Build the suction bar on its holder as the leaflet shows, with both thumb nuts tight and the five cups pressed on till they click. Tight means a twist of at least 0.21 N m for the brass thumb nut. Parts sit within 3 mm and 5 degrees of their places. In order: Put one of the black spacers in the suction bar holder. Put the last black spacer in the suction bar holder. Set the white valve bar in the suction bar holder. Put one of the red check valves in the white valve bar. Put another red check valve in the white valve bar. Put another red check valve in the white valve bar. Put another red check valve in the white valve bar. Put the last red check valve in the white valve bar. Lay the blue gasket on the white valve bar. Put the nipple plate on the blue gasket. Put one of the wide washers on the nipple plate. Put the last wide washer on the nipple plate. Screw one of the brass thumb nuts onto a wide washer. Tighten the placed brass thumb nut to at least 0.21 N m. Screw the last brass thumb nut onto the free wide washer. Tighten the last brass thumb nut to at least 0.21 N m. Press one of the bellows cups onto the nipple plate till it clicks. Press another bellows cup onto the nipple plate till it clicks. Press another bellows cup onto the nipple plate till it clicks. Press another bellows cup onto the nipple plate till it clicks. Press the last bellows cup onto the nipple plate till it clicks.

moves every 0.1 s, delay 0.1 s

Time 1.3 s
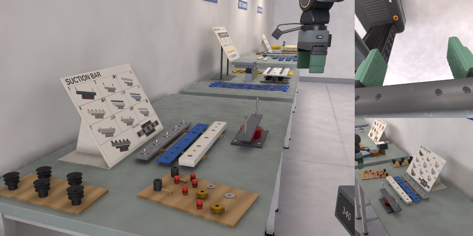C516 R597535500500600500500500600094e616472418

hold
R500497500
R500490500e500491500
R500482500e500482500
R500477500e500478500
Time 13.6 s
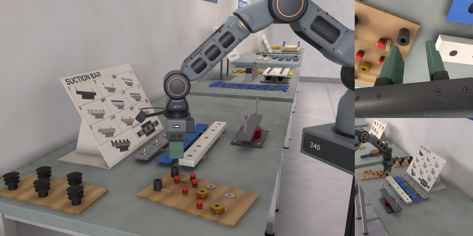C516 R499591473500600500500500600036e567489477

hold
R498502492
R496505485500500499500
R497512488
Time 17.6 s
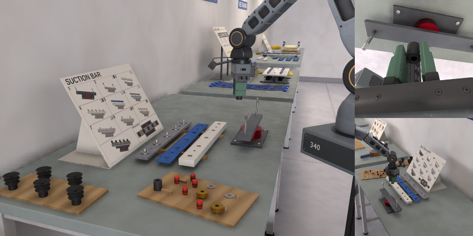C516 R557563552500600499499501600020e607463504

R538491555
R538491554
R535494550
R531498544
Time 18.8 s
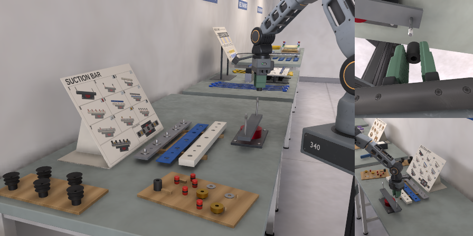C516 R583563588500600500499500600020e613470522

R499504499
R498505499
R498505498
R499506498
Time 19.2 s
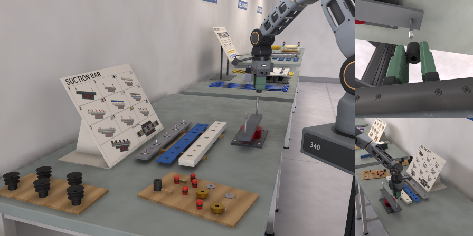C516 R582565588500600500499500600020e612470522

R499505499
R498505499
R498505499
R498505499500499500500
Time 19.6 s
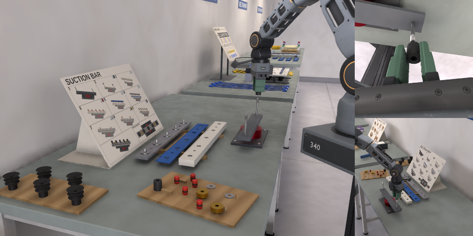C516 R582568587500600500499500600020e612471523

R499505499
R499506500
R500506500
R500505500
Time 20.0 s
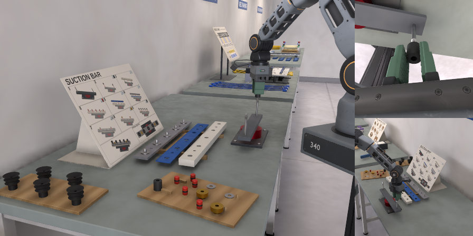C516 R581570587500600500498500600020e611471524

R500505500
R500505500
R500506500
R500506500
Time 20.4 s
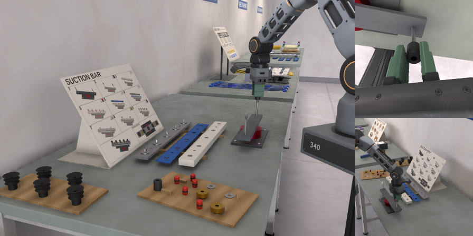C516 R581572587500600500498500600020e610472525

R500506500
R500505499
R500505499
R500505500
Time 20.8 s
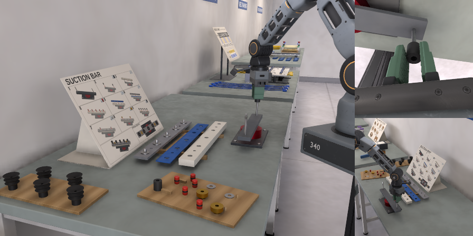C516 R581575587500600500498500600020e610473526

R500505500
R500503500
hold
hold
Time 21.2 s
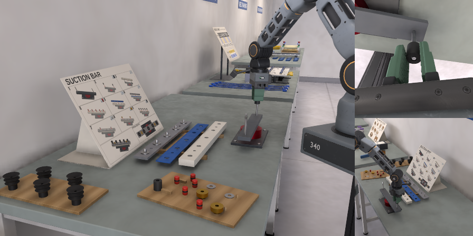C516 R581577587500600500498500600020e609474526

R500508500
R500517500
R500522500
R500521500
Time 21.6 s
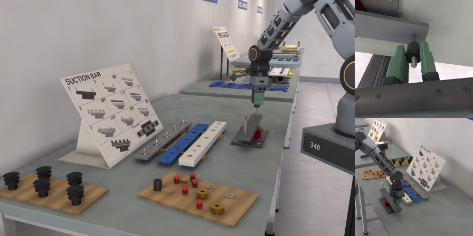C516 R581581587500600500498500600020e609475528

R500518500
R500515500
R500509500
hold
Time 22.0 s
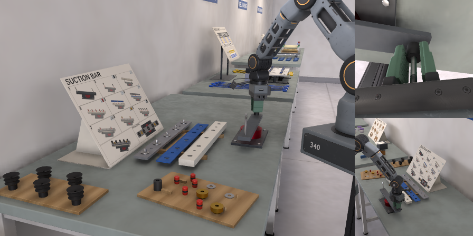C516 R581589587500600500498500600020e607479532

hold
R500500500500500500514
R500500500500500500512
hold
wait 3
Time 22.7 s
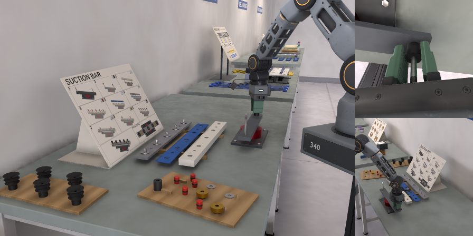C516 R581589587500600500498500600027e607479532

hold
hold
R500489500
R500476500
R500468500
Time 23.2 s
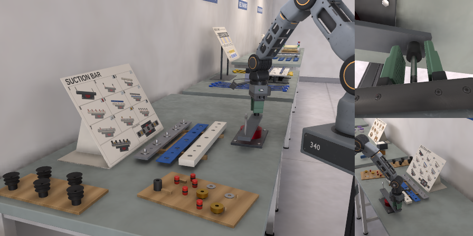C516 R581587587500600500498500600032e607479531

R499467498500500500504
R492470487
R483475474
R473485461
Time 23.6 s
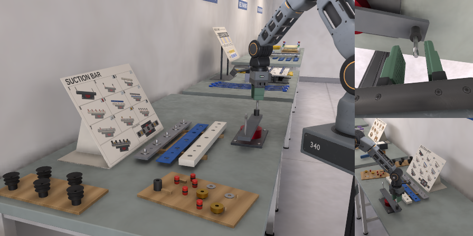C516 R580574585500600500498500600032e610472524

R467495452
R465500448499501500500
R464501447
R464501447
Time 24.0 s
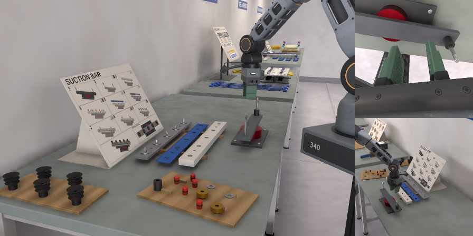C516 R567570566500600500499500600036e607467513

R464500446500500500500
R464500447
R464501448
R464501447
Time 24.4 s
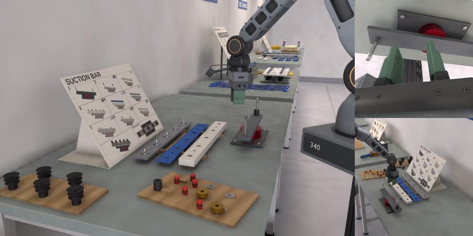C516 R551570543501600501499499600036e602465503

R464501447
R464500447499501500500
R464501447
R464502448
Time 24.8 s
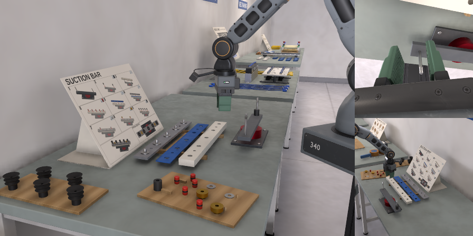C516 R536570520501600500500500600036e596465495

R464504447
R463506447
R463509447
R464512448
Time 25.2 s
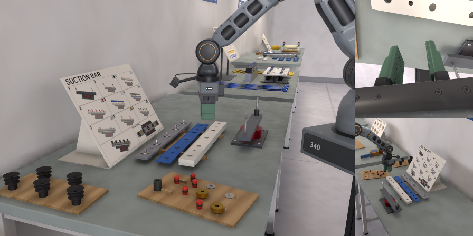C516 R521571497501600500500500600036e587470487

R464515448
R465518449
R465521450
R465522450500501501500
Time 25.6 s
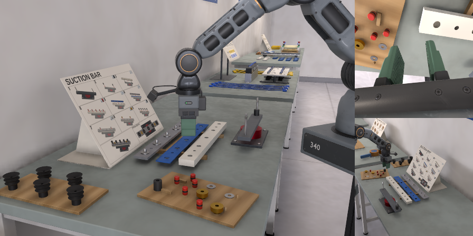C516 R506577475501600500500500600036e575479478

R466523451
R470526456
R474528463
R483525477
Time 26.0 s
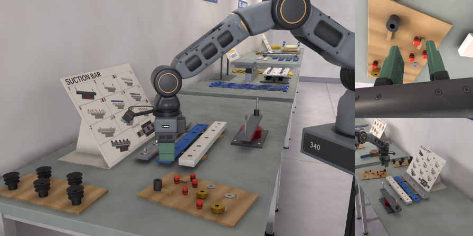C516 R492587454501600501501499600036e564495468

R492522490
R498513498
hold
hold
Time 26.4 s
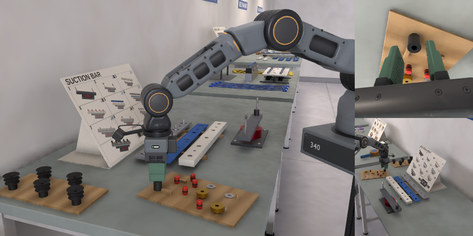C516 R488596448501600501501499600036e560505464

hold
hold
hold
R499506501
R499511502
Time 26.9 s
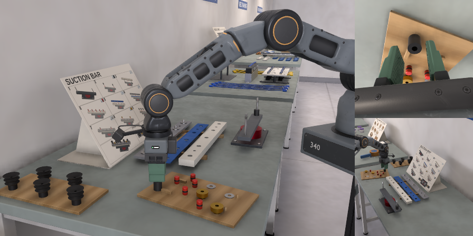C516 R487596448500600501501499600036e560505464

R499513501
R499510500
R500505500
hold
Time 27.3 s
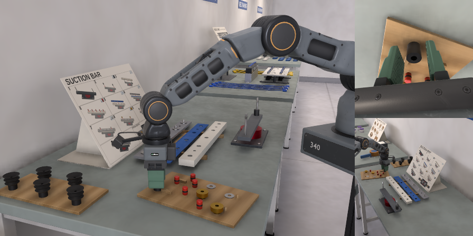C516 R487601448500600501501499600036e559508464

hold
R500500500500500500464
hold
hold
hold
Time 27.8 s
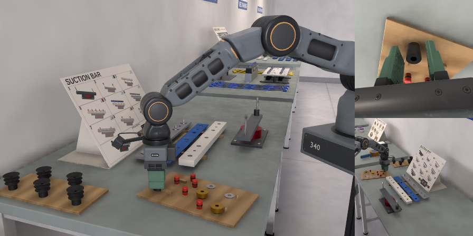C516 R487601448500600501501499600031e559508464

hold
R500501500
hold
hold
R501488501
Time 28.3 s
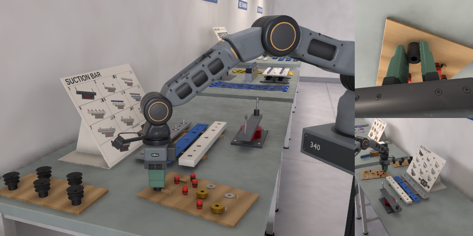C516 R487601448500600500501500600021e559509464

R503473503
R512461513
R523458524
R531457533500501499500
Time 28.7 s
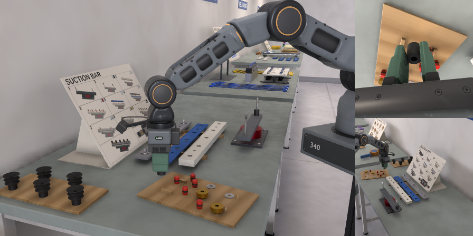C516 R492587454500600500501500600021e565494468

R536459538
R538465540
R540470542
R542476544
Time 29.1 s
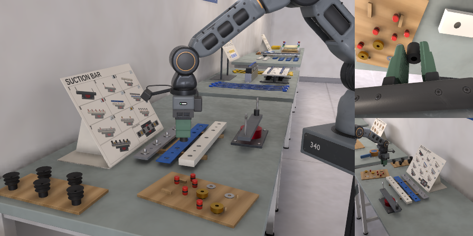C516 R506573468500600500502500600021e576479474

R544482546500501499500
R545489548
R545494548
R545496548
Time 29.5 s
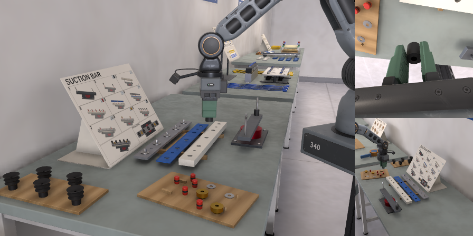C516 R525566488500600500503500600021e592467483

R546494548
R545492547
R545490547501501500500
R542491545
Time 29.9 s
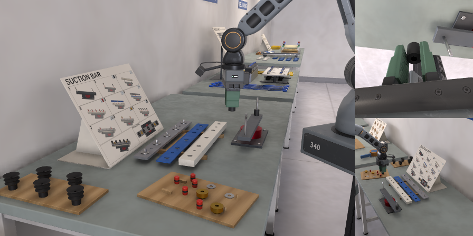C516 R544563509500600499503501600021e606460488

R537495539
R524505526500500499500
R511513512
R503512504
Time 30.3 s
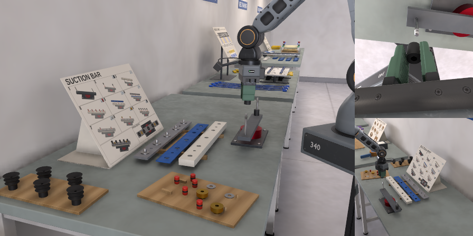C516 R558562522500600499504501600021e615458490

hold
hold
hold
hold
R499501500
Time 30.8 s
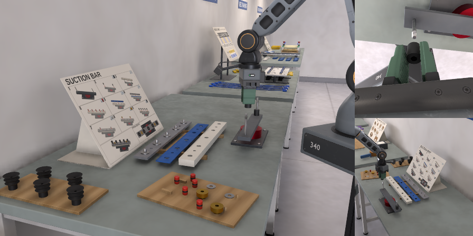C516 R558565523501600500504500600021e613459491

R499504500
R499505501
R499505501
R498505500
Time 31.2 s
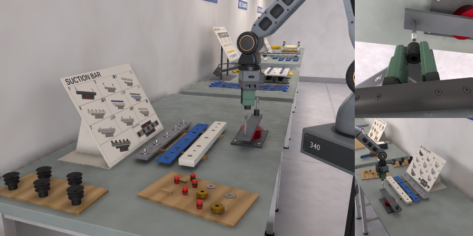C516 R557566523501600499504501600021e612459492

R498506500
R499506500
R500505500
R500505500
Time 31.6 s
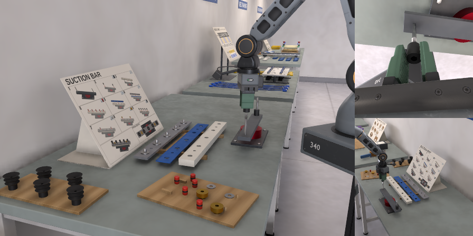C516 R557569523501600499504501600021e610460493

R500506500
R500506500
R500506500
R500505500
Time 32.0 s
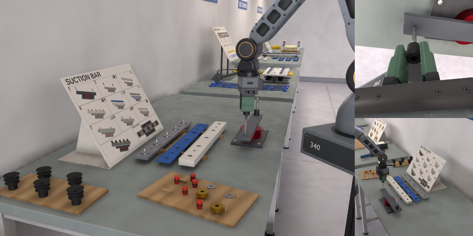C516 R557571523501600499504501600021e609460494

R500505500
R500505500
R500506500
R500506500
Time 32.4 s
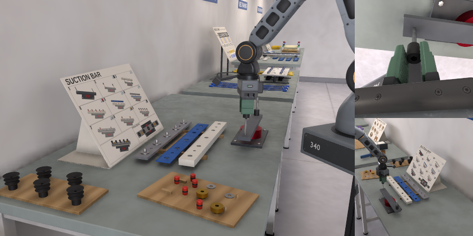C516 R557574523501600499504501600021e607461495

R500505500
R500505500
hold
hold
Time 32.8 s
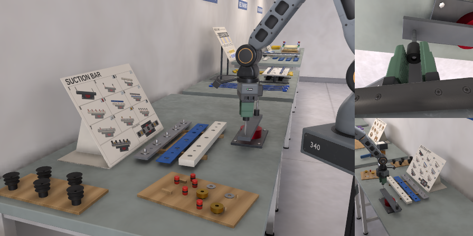C516 R557576523501600499504501600021e605462496

hold
R500508500
R500517500
R500521500
